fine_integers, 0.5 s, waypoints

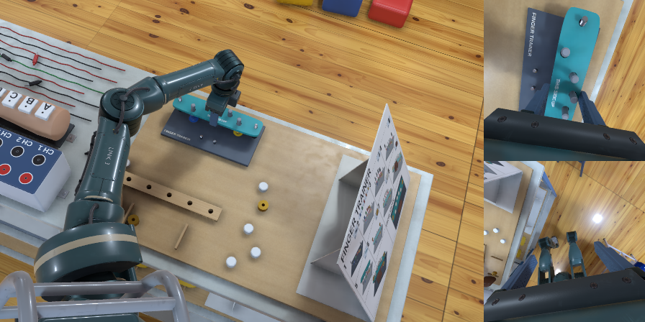R 335 -109 328, 0 0 -100, 0 -100 0, 110. L 415 649 73, -7 7 -100, 64 77 1, 56. Base. Camera 150 -115 1217, 21 45 -87, 95 -31 7
33509,-10894,32774,-31401,26,17,11000,41474,64891,7255,-10337,-28753,-658,5566,0,0,0

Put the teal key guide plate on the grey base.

33513,-10884,32762,-31404,26,20,11000,41462,64899,7150,-10340,-28743,-604,6664,-3,-10,3
